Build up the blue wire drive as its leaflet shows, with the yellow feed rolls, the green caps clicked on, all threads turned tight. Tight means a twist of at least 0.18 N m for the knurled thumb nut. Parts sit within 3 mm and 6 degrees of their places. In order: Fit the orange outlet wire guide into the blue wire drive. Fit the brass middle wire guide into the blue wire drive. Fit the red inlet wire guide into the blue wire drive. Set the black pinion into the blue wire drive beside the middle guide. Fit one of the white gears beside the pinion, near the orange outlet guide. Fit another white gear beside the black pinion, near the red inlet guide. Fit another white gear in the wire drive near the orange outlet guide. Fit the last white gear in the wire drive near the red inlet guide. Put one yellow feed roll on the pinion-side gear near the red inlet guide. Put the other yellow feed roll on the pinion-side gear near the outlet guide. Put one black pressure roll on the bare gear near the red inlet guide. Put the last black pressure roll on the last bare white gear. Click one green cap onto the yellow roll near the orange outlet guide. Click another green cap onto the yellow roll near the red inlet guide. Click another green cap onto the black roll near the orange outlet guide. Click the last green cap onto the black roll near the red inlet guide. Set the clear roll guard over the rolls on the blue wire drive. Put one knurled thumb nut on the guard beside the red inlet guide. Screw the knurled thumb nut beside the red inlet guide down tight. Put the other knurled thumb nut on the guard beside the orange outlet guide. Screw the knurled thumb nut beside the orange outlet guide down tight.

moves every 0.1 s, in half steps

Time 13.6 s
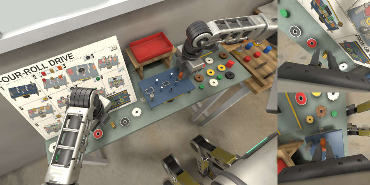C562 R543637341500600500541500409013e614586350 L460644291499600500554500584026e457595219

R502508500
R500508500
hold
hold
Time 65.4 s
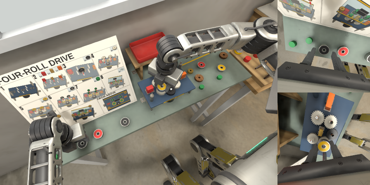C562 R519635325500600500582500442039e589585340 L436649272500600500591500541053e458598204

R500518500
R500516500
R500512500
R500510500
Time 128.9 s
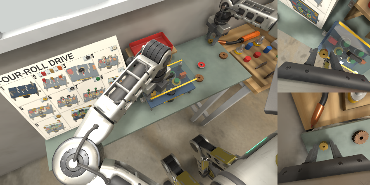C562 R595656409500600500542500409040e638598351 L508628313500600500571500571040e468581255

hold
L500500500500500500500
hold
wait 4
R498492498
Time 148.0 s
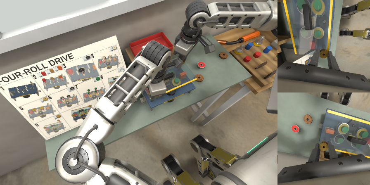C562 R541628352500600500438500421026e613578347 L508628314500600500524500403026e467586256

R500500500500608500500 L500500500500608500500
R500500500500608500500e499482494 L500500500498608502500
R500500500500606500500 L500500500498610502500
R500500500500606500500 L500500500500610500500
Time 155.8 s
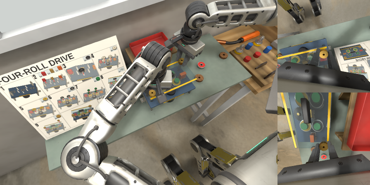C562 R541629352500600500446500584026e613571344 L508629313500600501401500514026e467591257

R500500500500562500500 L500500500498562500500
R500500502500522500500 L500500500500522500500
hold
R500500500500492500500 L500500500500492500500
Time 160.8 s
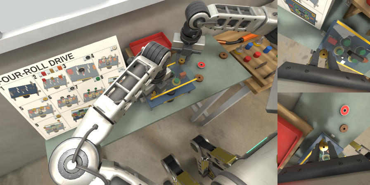C562 R541629352500600500598500478026e613584349 L508629314500600501575500566026e468579254

R498500500500608500500 L500500500498608502500
R498500500500608500500 L500500500498608502500
R498500500500606500500e502486496 L500500500498608500500e500510504
R498500500500606500500 L500500500500610500500
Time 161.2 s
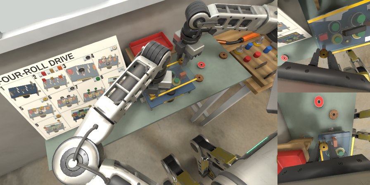C562 R541629352500600500543500409026e613582348 L508629314500600500598500480026e467582255

R498500500500606500500 L500500500500610500500
R498500500500606500500 L500500500500608502500
R498500500500606500500 L500500500500608502500e500504502
R498500500500606500500 L500500500500608500500
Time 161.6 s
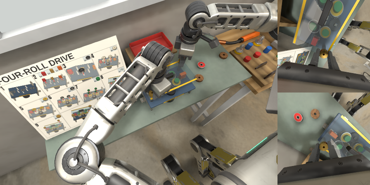C562 R541629352500600500464500407026e613580348 L508629314500600500552500415026e467585255

R498500500502606500500 L500500500500608500500
R498500500502608500500 L500500500498608502500
R498500502500608500500e501482494 L500500500498608502500e500508504
R498500502500606500500 L500500500500608500500
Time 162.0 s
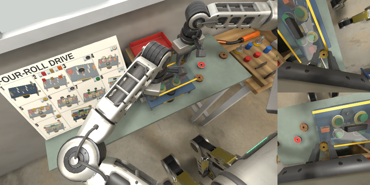C562 R541629352500600500408500461026e613577347 L508629314499600500474500404026e467587256

R500500500500606500500 L500500500500610500500
R500500498500606500500 L500500500500610500500
R500500498500608500500 L500500500498608500500e500506502
R500500500500608500500 L500500500498610502500
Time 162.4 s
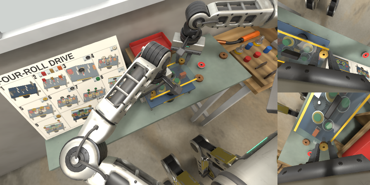C562 R541629352500600500408500539027e613574346 L508629313500600500412500453027e467590257

R500500500500608500500 L500500500500610502500
R500500500500608500500 L500500500500608502500
R500500500500600498500 L500500500498602500500e500502500
R500500500500564500500e499486492 L500500500498564502500
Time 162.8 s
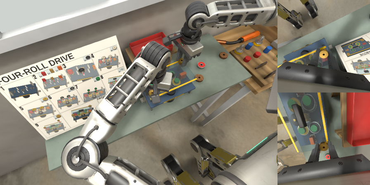C562 R541629352500600500454500589027e613571344 L508629314500600501402500522027e467591257

L500500500500524502500
hold
hold
R502500500500500500514 L500500500500500500514
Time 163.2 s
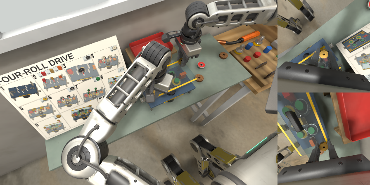C562 R541629352500600500471500596026e613570344 L508629314499600500408499540026e467591257

hold
hold
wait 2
R500492500 L500492498
R500482500500500500503 L500482498
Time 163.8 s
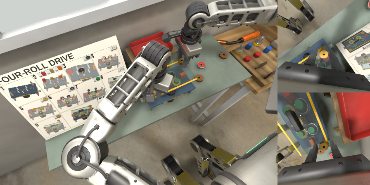C562 R541628352500600500471500596040e613570344 L508628313500600500408500540040e467591257

R502466498 L498466498
R511454495500498500508 L495454493500496500512e501470492
R528450484500490500500 L484450478500488500500e494466477
R547454474500484500513 L469450463500480500518e486468459
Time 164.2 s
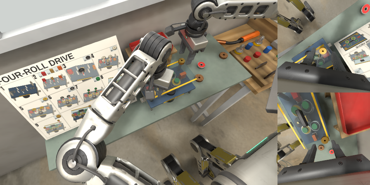C562 R544619351500600500468500595050e616566343 L507619311499600500407499536052e467585255

R566464464500478500500 L457456448500472500500e479472440
R580472455500472498513 L448462437500464500515e477468420
R587474452500470498500 L448468437500464500500e479478420
R589476452500470500511 L453472443500468500505e484492434
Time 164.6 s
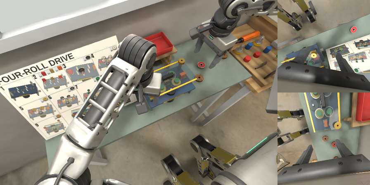C562 R560612342500600501451499587076e632563342 L496611299500600501401500513085e462579239

R580478455498472500500 L467482461500478500500e490498455
R570482462498476498503 L480488476500486500500
R551486473498482498500 L489494489
R532492483498488498500
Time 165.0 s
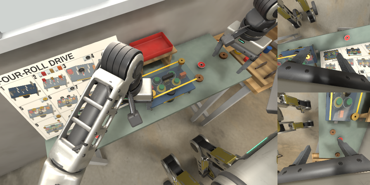C562 R576608333500600500436500577090e647564339 L491608292500600501400500501090e460579232

R515496491
hold
R500500500500500500500
hold
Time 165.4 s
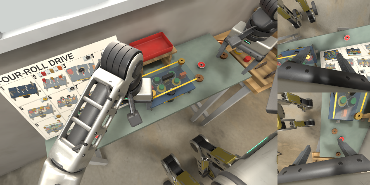C562 R577608332500600500434500575090e648565339 L491608292500600501400500501090e461579232

hold
hold
hold
hold
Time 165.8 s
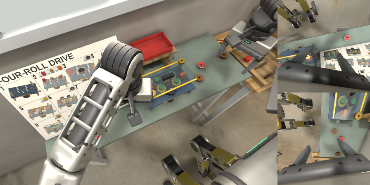C562 R577608332500600500434500575090e648565339 L491608292500600501400500501090e461579232

hold
hold
hold
hold
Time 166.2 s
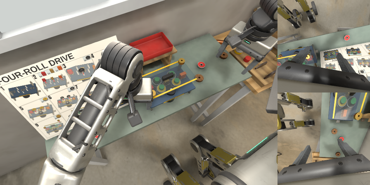C562 R577608332500600500434500575090e648565339 L491608292500600501400500501090e461579232

done
